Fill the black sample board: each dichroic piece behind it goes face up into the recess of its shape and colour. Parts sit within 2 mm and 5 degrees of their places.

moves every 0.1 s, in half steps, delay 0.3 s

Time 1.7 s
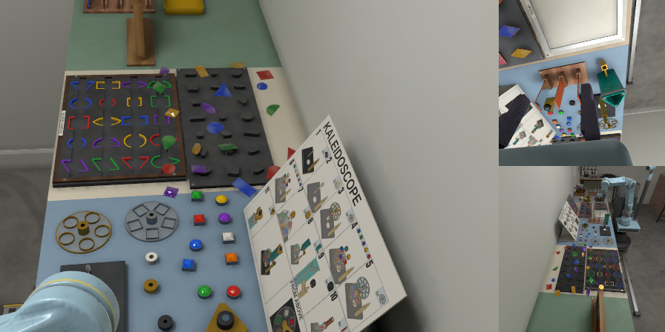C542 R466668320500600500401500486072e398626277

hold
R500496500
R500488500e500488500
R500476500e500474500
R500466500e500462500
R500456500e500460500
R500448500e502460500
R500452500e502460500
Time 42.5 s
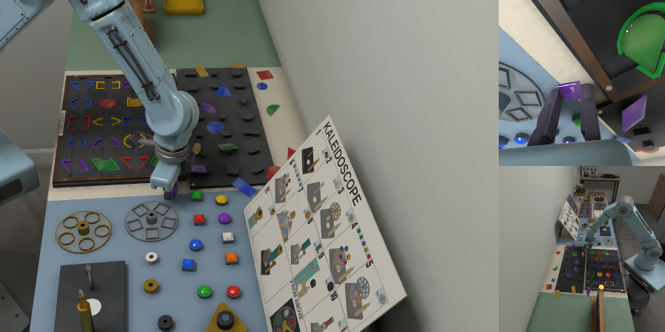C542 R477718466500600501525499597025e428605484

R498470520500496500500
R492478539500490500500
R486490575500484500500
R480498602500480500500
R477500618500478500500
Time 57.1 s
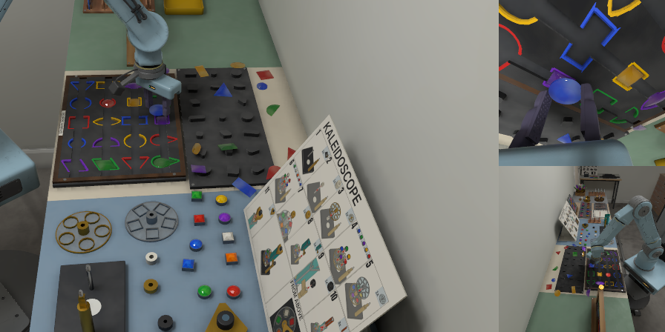C542 R457709526501600501420500560040e412595505

R389508531500560500500
R398510529500556502500
R413510522500550502500
R442510514500536500500
R472506508500520500500
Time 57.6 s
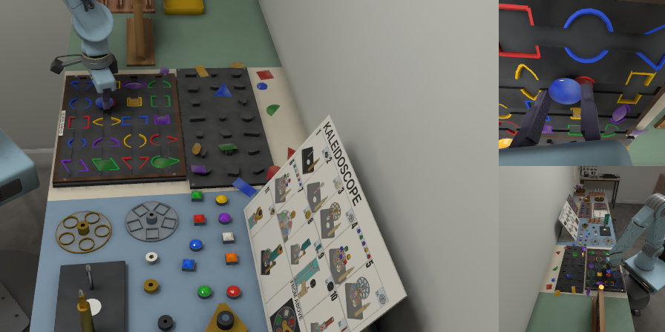C542 R426711535501600501464500593040e394588514

R491504504
hold
hold
hold
R500506500
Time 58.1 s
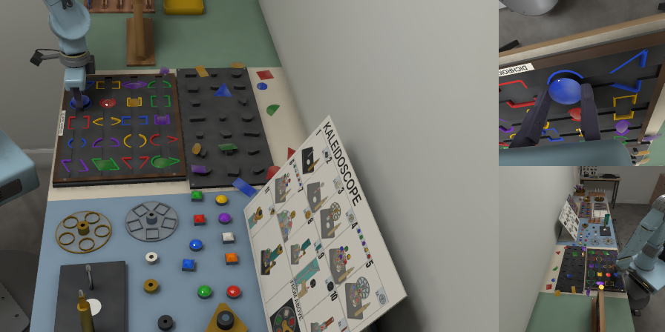C542 R415712538500600500486500599040e387587518

R500510500
R500512500
R500510500
R500508500
R500508502
hold
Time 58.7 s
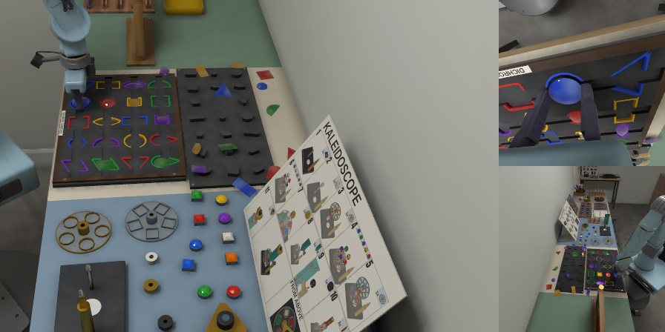C542 R415714538500600500486500599040e388588520

hold
hold
R500502500500502500510
R500502500500502500504
hold
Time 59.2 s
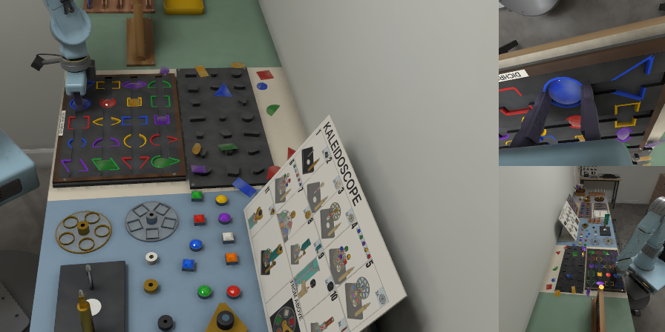C542 R415716538500600500486500599040e390589521

hold
R500498500
R500490500
R500478502
R500464500
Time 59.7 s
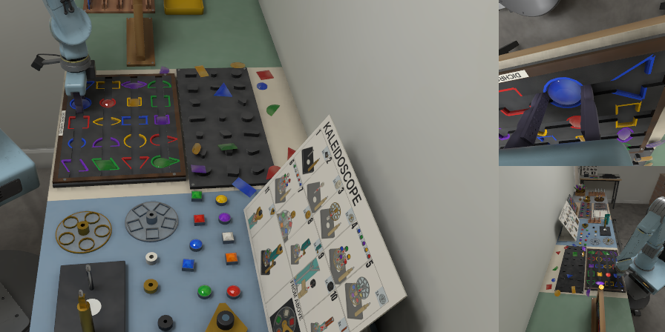C542 R415716538500600500487500599044e390589521

R505456497502500500483
R522458484504506501500
R545466471504512499500
R569480454506516499500
R586494441508518500500
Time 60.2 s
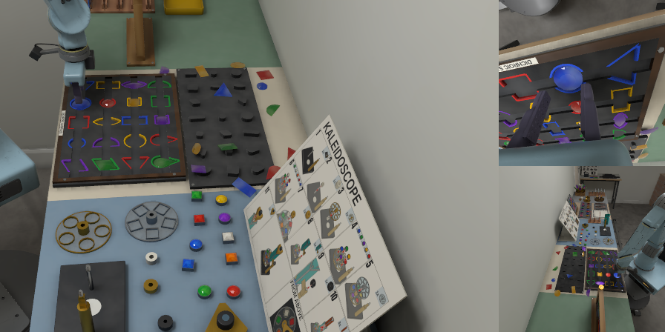C542 R416707537500600501487499599038e384586516

R596500435510520500500
R598500435510522500500
R598500435510522500500
R598500435510520500500
R596500433510520500500
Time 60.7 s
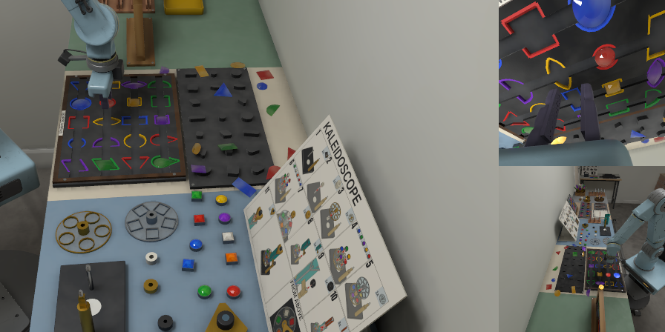C542 R437704523501600509504491600027e391585506

R596500433510522500500
R598500433510522500500
R598500433510520502500
R598500435510520502500
R600500434512520503500
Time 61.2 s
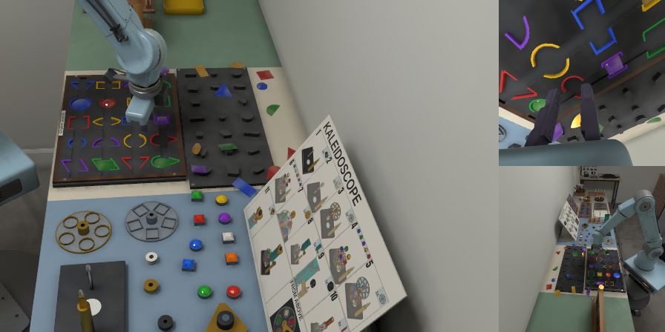C542 R464704504503598518524482595027e408591497

R598500433512520503500
R596504433510520502500
R598508435509522504500
R598514435511522504500
R587518439512518503500
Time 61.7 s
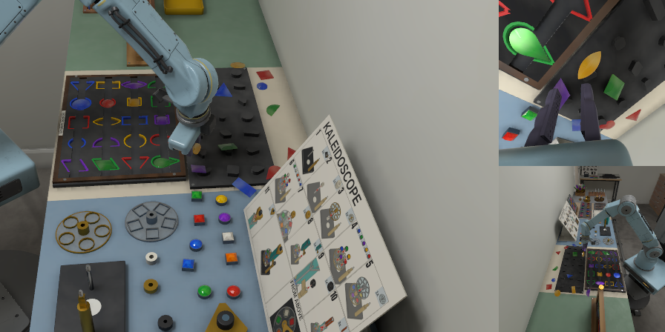C542 R491704486505596527541473587027e425602487

R575520447510516502500
R550516468505512503500
R528512484504508501500
R511506494
hold
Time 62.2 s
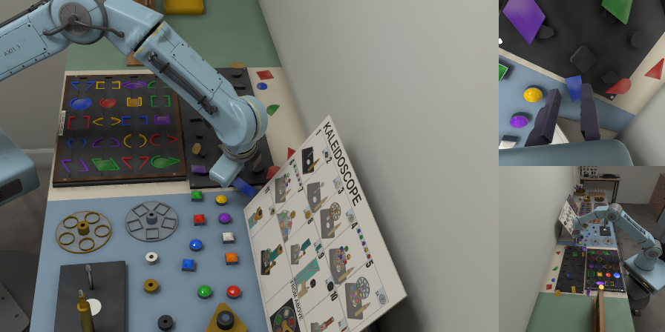C542 R514708470506593535557468576027e441621476

hold
hold
R504510501495502505500
R507522504490504508500
R507526506492502507500
R503520503
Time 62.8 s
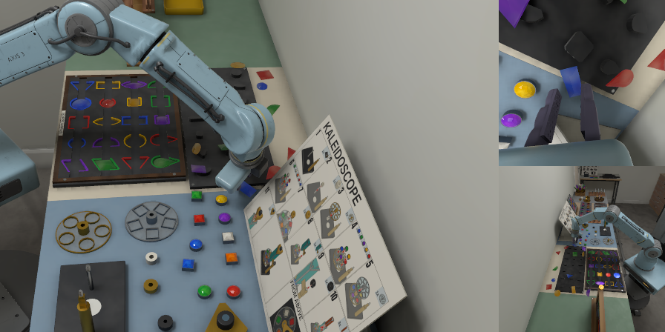C542 R516709469507593536558467574027e444625474

R502514500
R502510502
R502506502
hold
hold
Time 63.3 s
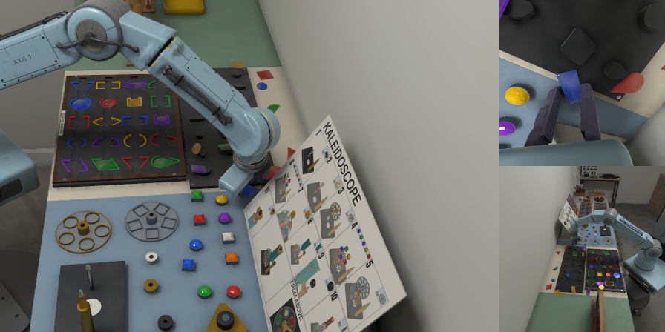C542 R518714469503595532561473575027e447629476

R500500500500500500492
hold
hold
R500500500500500500494
hold
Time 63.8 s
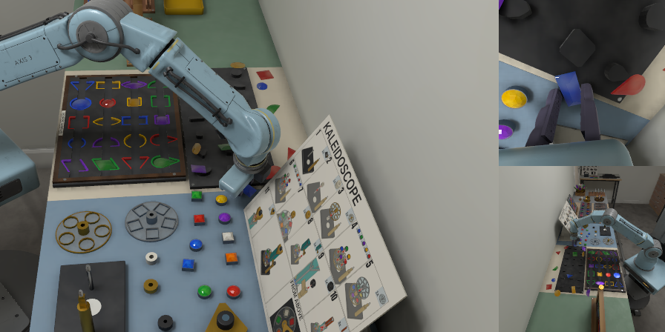C542 R518715470503595531561473575023e447630476

hold
R500502502500500500490
R500502502500500500490
R500502502500500500490
R502504502500500500510
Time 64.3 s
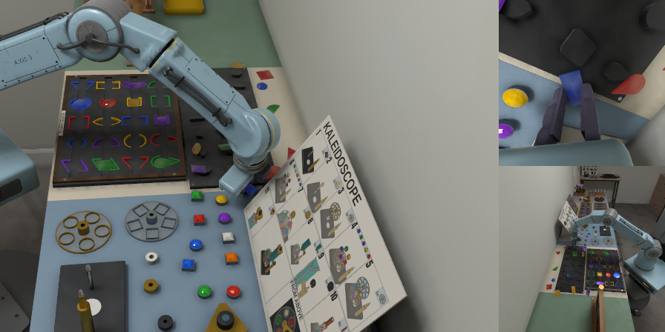C542 R518715470503595531561473575020e447630476

hold
R501508504500500500504
hold
hold
R500500500
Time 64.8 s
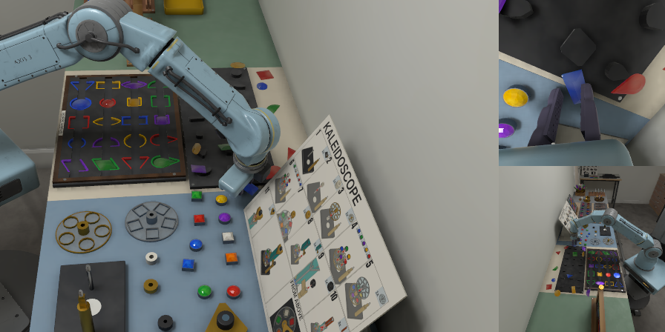C542 R518715470504595531561473575029e447629476

hold
hold
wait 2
R500502500500500500507
hold
hold
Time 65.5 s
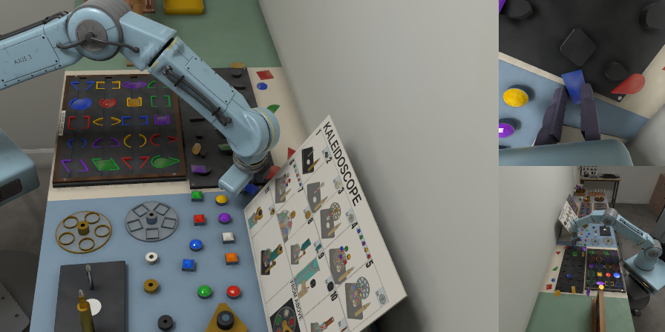C542 R518714470504595531561473575020e447629476

hold
R500500500
R500494500
R500486500
R500476500
R500472500
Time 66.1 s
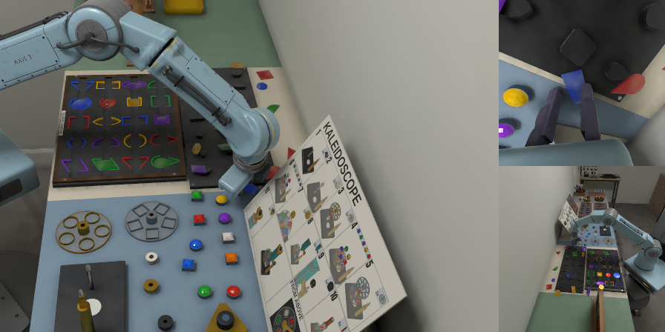C542 R518714470504595531561473575027e447629476

R498478498
R495486495
R495494495
R497498495
hold
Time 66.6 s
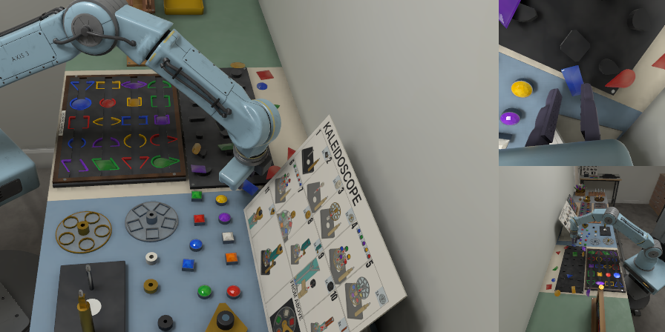C542 R517709469504595531561473575027e445626477

hold
hold
R500500502498500502500
R502500502496498501500
R505500505492498500500
R509502508488498499500
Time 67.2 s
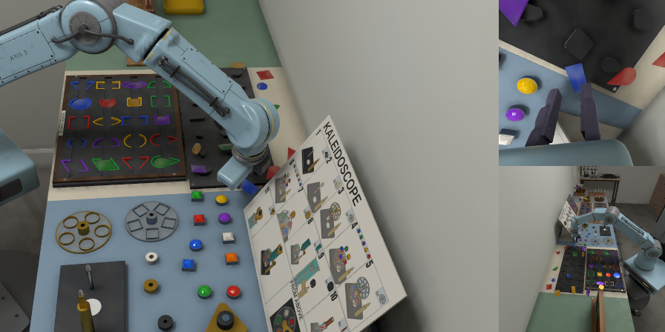C542 R517708468504595531561473575027e445626476

R507504508488498499500
R503506505492500500500
hold
hold
R500500498
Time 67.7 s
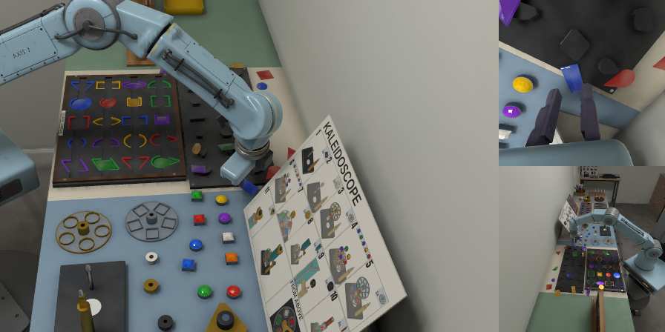C542 R518709470503597523560480577027e445626480

hold
R500502500
R502512500
R503520503
R503522505
R501520504
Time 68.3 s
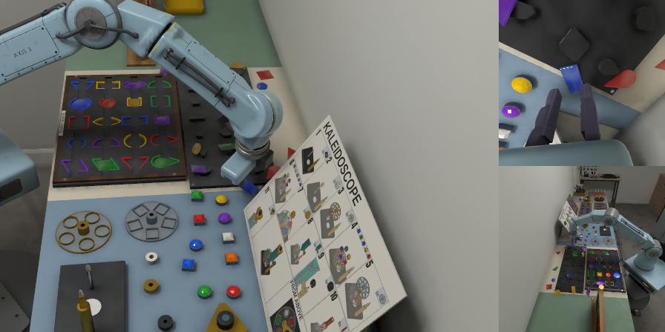C542 R518709470503598522560481578027e445626481

R502516502
R502510500
R502504500
hold
hold
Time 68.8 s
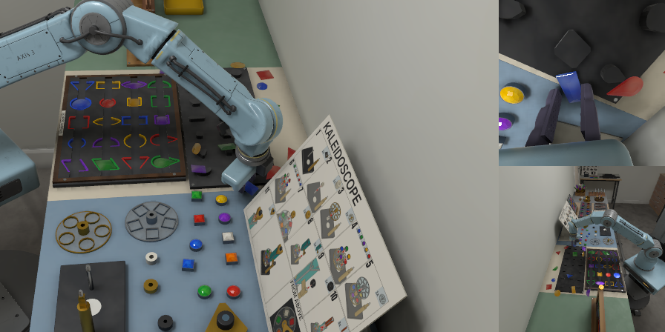C542 R519715471503598522560481578027e447629481

R498500500498500500493
hold
hold
R502500500500500500494
hold
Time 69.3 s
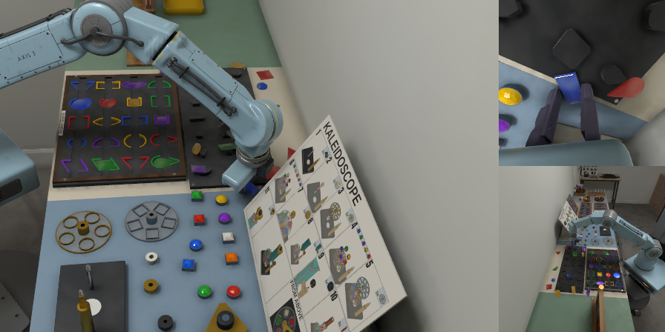C542 R519715471503598521560481578027e447630481

R500500500
hold
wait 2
R500490500
R500480500
R498470502500498500500
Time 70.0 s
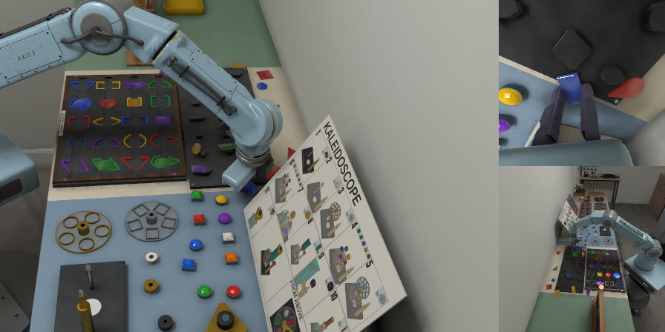C542 R519715471503598521560481578022e447630482

R490466506500496498500
R471470520498490498500
R449478536495482495500
R429488556491476494500
R412496565491472494500
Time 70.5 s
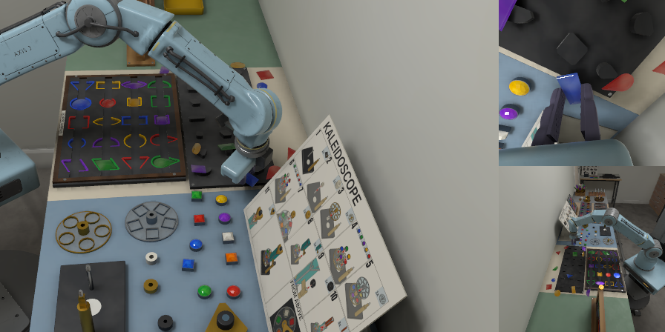C542 R517708472504598521558481579022e445626482

R405500570491470494500
R406500568491470494500
R406498568491472494500
R405500570491472496500
R405502570491470496500
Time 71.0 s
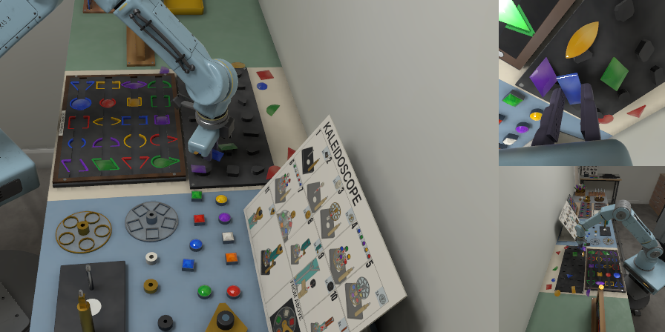C542 R496707488505599515536484592022e431608492

R405504570491470496500
R403508569491472496500
R406514568491472496500
R415518561490472498500
R425520553492474498500
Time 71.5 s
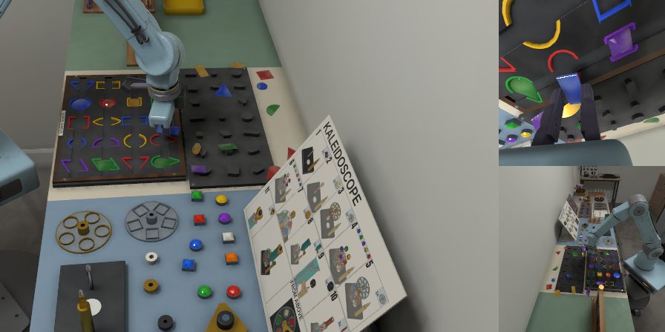C542 R470707507507599508509492599022e414596501

R451518536494482499500
R476512517496490499500
R490506506
hold
hold
